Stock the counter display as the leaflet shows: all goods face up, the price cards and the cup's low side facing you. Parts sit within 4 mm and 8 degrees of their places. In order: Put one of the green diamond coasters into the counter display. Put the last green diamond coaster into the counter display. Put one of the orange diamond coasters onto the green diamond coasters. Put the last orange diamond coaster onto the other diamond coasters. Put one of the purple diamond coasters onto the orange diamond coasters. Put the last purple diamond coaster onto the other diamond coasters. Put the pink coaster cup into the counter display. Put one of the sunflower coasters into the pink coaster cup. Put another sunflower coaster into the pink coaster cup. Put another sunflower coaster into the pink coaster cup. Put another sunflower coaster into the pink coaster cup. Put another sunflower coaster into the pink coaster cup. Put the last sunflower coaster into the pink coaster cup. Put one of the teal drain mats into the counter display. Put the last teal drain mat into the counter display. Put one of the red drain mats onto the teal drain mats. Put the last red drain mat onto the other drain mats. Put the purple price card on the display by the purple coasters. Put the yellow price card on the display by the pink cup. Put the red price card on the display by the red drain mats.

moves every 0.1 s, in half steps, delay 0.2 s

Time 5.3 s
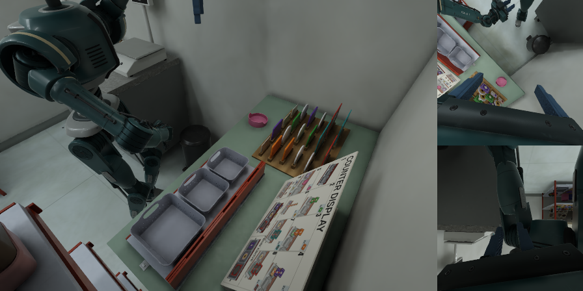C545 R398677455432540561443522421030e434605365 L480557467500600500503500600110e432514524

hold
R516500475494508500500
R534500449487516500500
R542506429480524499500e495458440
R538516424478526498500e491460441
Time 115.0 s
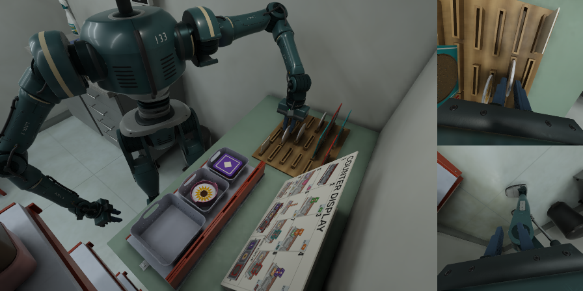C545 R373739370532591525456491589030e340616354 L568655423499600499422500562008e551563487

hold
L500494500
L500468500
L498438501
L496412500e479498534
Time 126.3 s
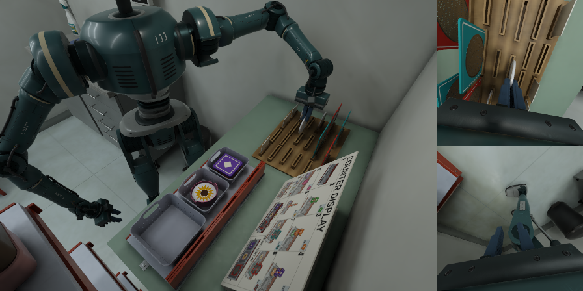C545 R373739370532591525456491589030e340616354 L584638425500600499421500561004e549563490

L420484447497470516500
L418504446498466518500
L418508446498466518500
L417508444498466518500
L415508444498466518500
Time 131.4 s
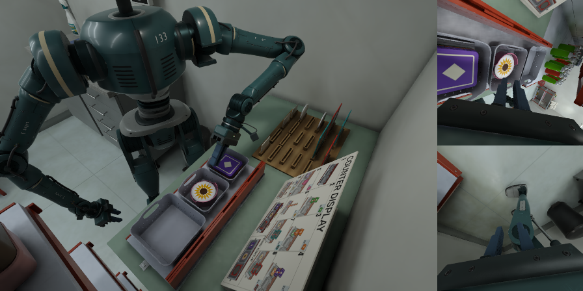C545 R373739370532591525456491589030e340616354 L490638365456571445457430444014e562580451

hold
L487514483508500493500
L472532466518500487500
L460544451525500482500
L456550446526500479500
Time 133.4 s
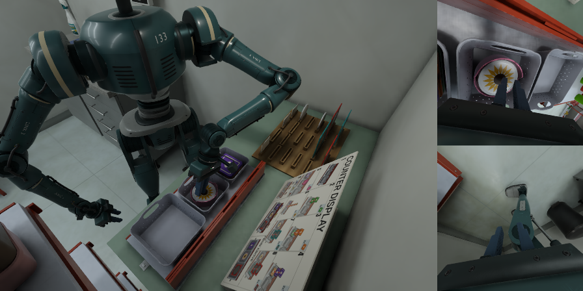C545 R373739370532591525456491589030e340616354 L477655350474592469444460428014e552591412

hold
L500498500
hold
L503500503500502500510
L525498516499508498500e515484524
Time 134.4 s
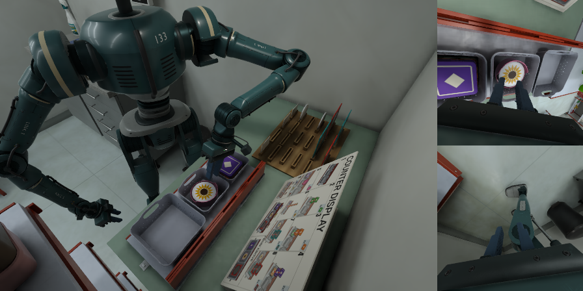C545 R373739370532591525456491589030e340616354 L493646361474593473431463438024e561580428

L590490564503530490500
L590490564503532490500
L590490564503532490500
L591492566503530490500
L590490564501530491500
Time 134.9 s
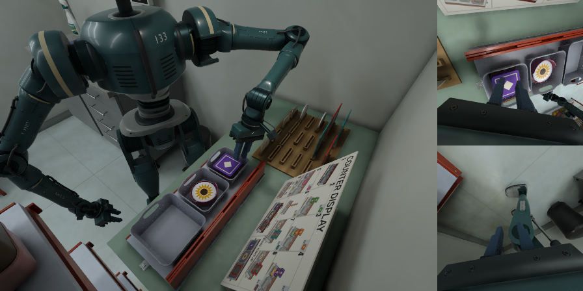C545 R373739370532591525456491589030e340616354 L517643378475595481414470460024e563572455

L592490564501532491500
L592490564503532490500
L592492564503532490500
L592492564503532490500
L590490564500530489500
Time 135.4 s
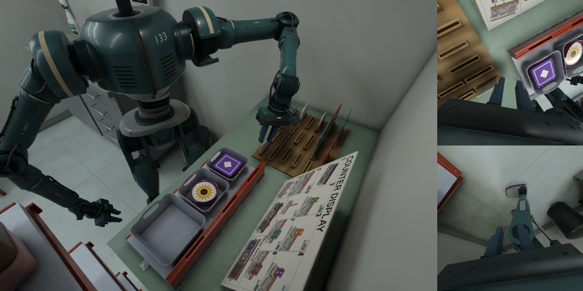C545 R373739370532591525456491589030e340616354 L541640395479597488404477485024e558567474

L590490564500530489500
L592490564503532490500
L592490562503532490500e485498529
L592490564503530490500e486500525
L592490564501530491500e489502521
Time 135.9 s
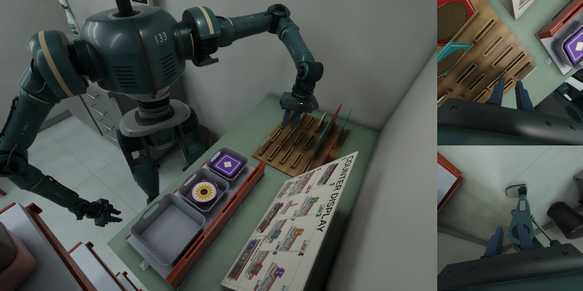C545 R373739370532591525456491589030e340616354 L566638412485599494402486513024e553564485

L592490564501532491500
L592490562501530491500
L592490562503530490500
L592490562502532489500
L592490562502532489500
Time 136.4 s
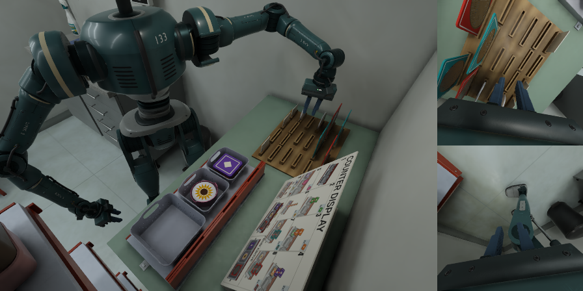C545 R373739370532591525456491589030e340616353 L591635428492600498408493539024e550564489

L589492561501530491500
L581498555501526491500
L557514538502518493500
L531528520500510496500
L513524506501506497500
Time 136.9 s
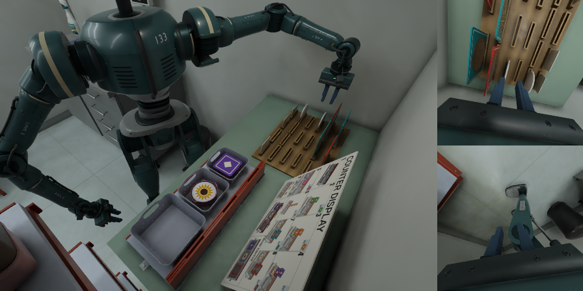C545 R373739370532591525456491589030e340616353 L612634443499600500420499560024e552564486

hold
hold
hold
hold
L500524500
L499548498498500501500
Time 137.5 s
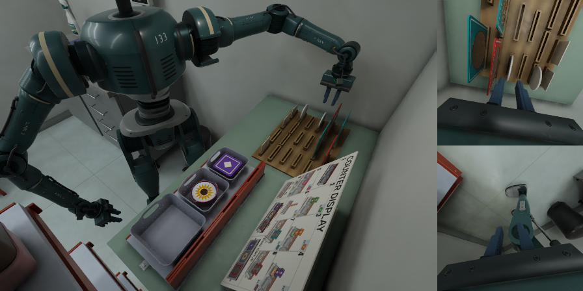C545 R373739370532591525456491589030e340616353 L613637444500600500421500562024e553564485

L501562497
L501562497
L500556500
L500546500
L502526499
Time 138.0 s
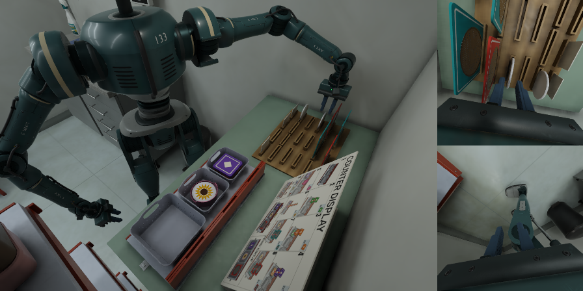C545 R373739370532591525456491589030e340616353 L614651443500600500421500562024e555566481

L500510500
hold
L501498502500498500500
hold
hold
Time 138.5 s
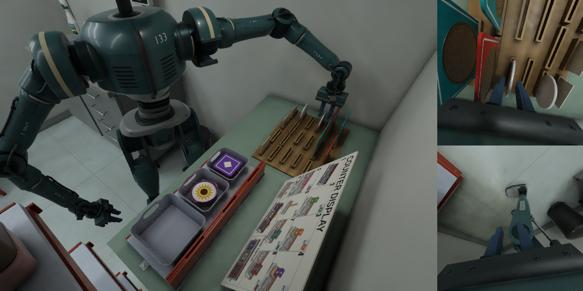C545 R373739370532591525456491589030e340616353 L613656444500600500421500562024e556566479

L499500498
hold
L500500500500500500476
hold
hold
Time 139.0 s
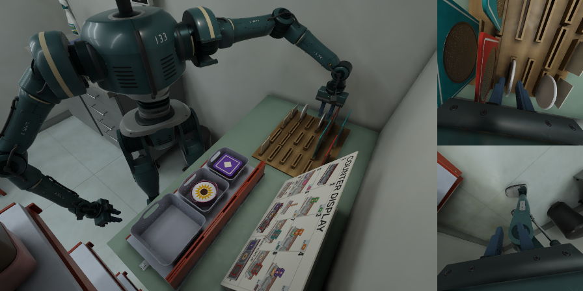C545 R373739370532591525456491589030e340616353 L614655443500600500421500561020e556566479

hold
hold
hold
L497484499
L497452499
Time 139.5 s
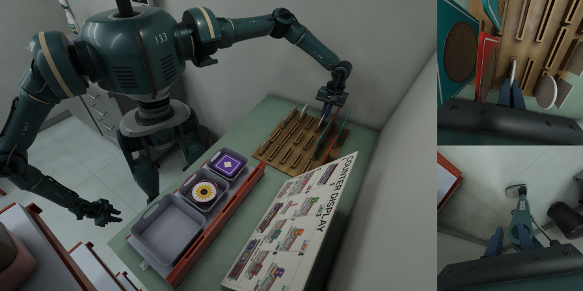C545 R373739370532591525456491589030e340616353 L614655443500600500421500561004e556566479

L481430488499494503500
Re501500502 L453428471498486507500e481494535
L427444453498478511500
L412470441499472515500
L404488438499470515500
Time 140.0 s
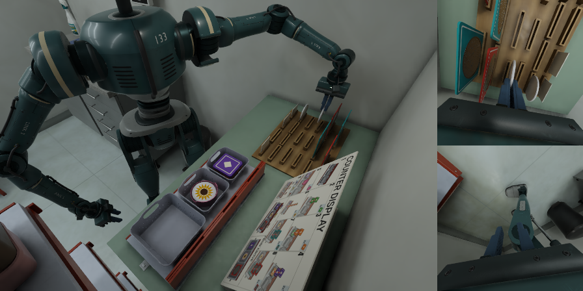C545 R373739370532591525456491589030e340616354 L605640438496600498416498554004e552564487

L401494437497468516500
L401494437497468516500
L401494435498468518500
L400492433498468518500
L400492433496468517500
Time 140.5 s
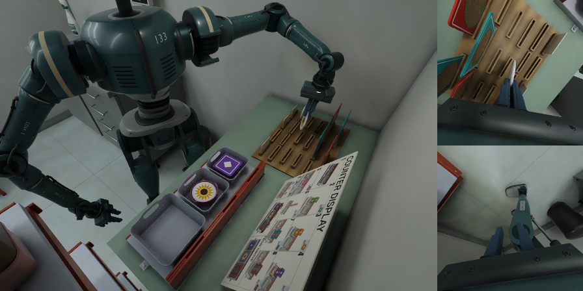C545 R373739371532591525456491589030e340616354 L579638421483598494405485528004e551563488

L401492435496468517500
L401492435496468518500
L403492434496470518500
L402492432496470518500
L402492432496468518500
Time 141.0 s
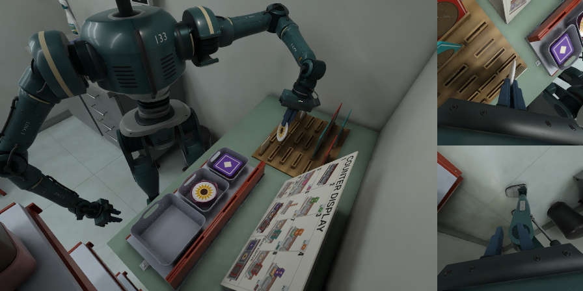C545 R373739370532591525456491589030e340616354 L553635404471595485404471500004e553564484

L403492434496468518500
L403490434496468518500
L404490433497468520500
L404490433495468521500
L404490433495468521500e521510443
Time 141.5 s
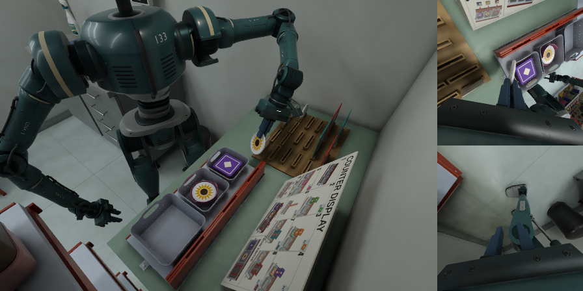C545 R373739370532591525456491589030e340616354 L526633386461588473414455475004e558567474

L402490432495468521500e521508432
L404490432494468519500e519512426
L406490433494468519500e515520420
L406490433493468522500e509520409
L409494434493468520500e503530405
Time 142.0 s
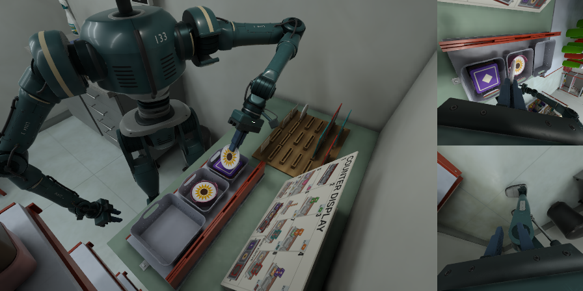C545 R373739370532591525456491589030e340616354 L501631369456579458434440455004e563571456

L414502436494470519500
L432516451496476517500
L463534471497486510500
L487536488499494503500
L499520496
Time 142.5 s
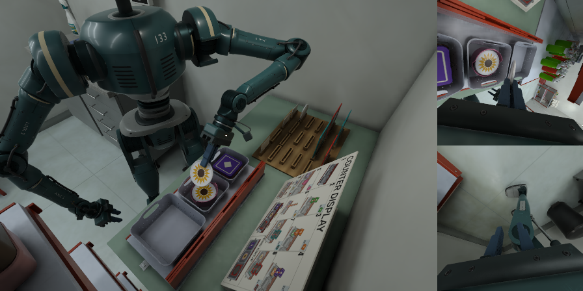C545 R373739370532591525456491589030e340616354 L481633355455571445456429445004e562581435

hold
hold
hold
hold
L502520499
L502538499500498500500
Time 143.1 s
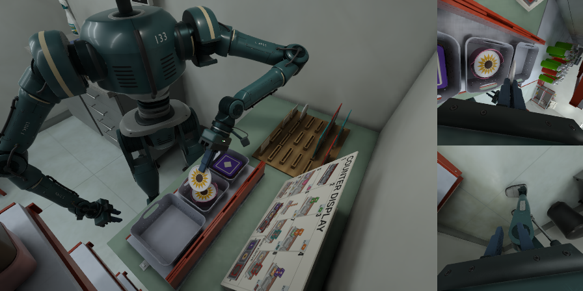C545 R373739370532591525456491589030e340616354 L481636355456571445456429445004e561583435

L502550499e495520498
L500548500
L502542499501500502500
L501534502
L503520501
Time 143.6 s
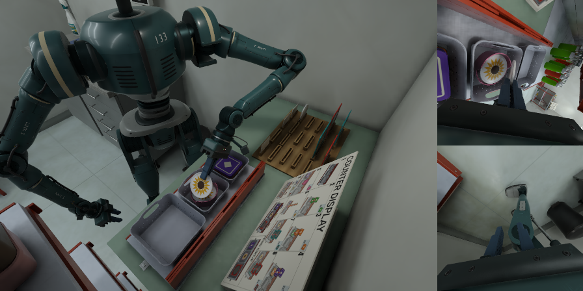C545 R373739370532591525456491589030e340616354 L481647355456571445457429444004e560588434

L500508500
hold
hold
hold
L500500500502500499510
hold
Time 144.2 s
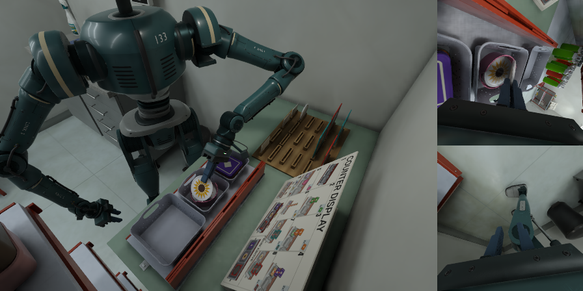C545 R373739370532591525456491589030e340616354 L481650355455570445457429444004e559590435

hold
hold
L507496508
L529482538
L549464563
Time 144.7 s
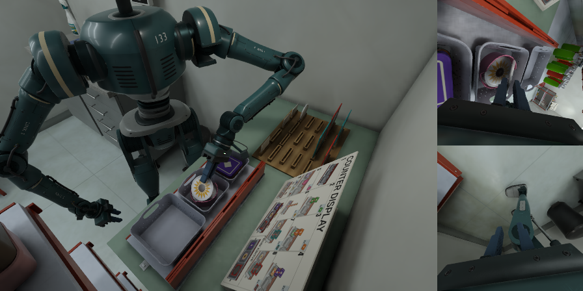C545 R373739370532591525456491589030e340616354 L482649355456571445457430443014e560589435

L541442553e517438575
L521434528e511446545
L505456509
hold
hold
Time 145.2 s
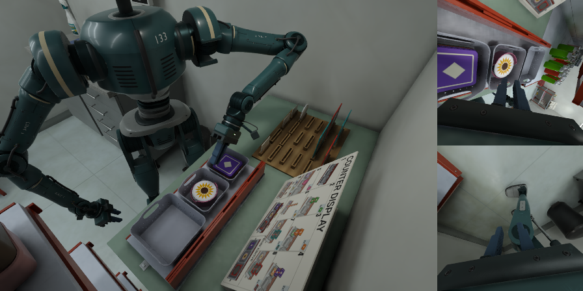C545 R373739370532591525456491589030e340616354 L490637365456571445457430444014e563577450

L503500503500502500510
L523502521500510494500
L546504543500518489500
L566504561501526485500
L575504570502532482500
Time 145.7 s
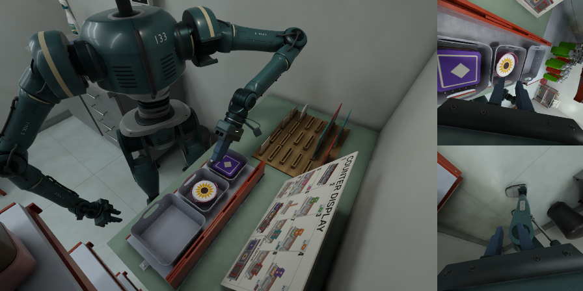C545 R373739370532591525456491589030e340616354 L495637370455573448450432447024e563574456

L579504575504534482500
L581504579503534480500
L583502578503536480500
L585504577503536480500
L585504579503536480500
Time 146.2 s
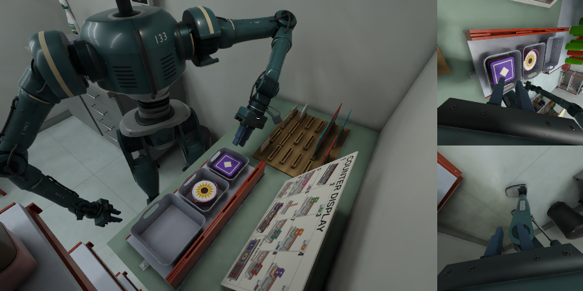C545 R373739370532591525456491589030e340616354 L516638389455581463426443464024e556566479

L586506581503536480500e470490552
L587504578505536479500e472496545
L587504578505534479500e473498536
L587506578505534479500e474496533
L587506578503536480500
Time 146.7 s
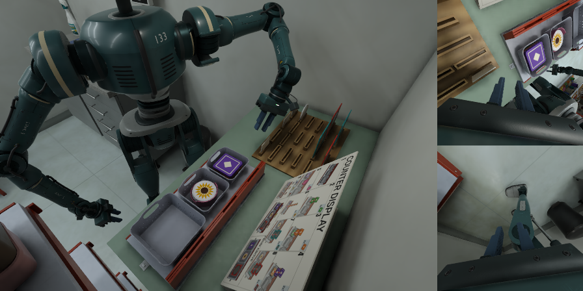C545 R373739370532591525456491589030e340616354 L538639410461590478410458489024e548564492

L589504578503536480500
L589504578503534480500
L589504578505534479500
L588502576505534479500e484500519
L588502576503534480500
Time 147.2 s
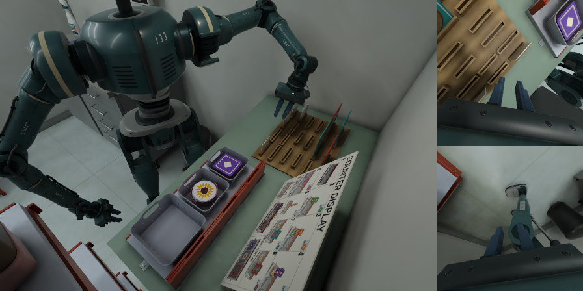C545 R373739370532591525456491589030e340616354 L562640430473596490405475518024e542562499

L588502576503536480500
L588504576503536480500
L588502574503534480500e492498507
L584502571503532480500e494506507
L580506566503532480500
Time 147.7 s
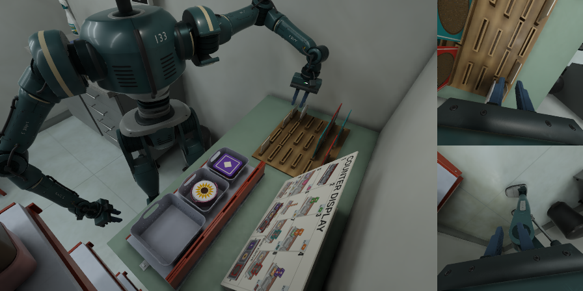C545 R373739371532591525456491589030e340616354 L585640450489599498412491547024e539561501

L559520548501522487500
L532534529501512491500
L514526510500506496500
hold
hold
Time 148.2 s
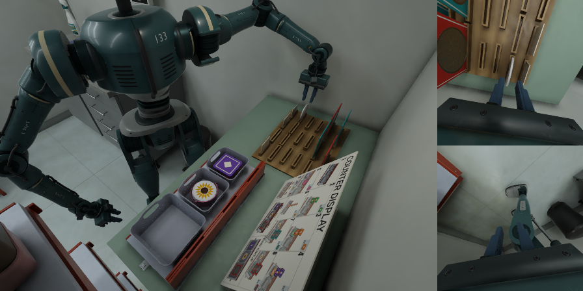C545 R373739370532591525456491589030e340616354 L598645461500600500421500562024e540562501

hold
L497522499
L497542499
L500548500
L500540500
L500522500
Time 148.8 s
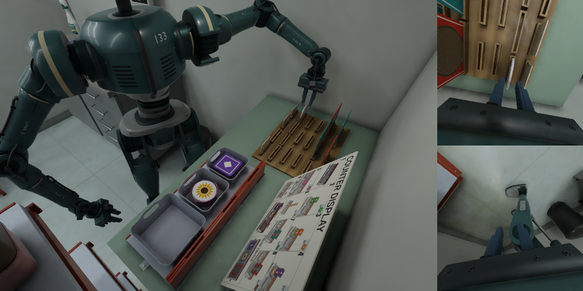C545 R373739370532591525456491589030e340616354 L598651461500600500421500562024e542563499

hold
hold
L500500500
L500500500498500501476
hold
L500500500
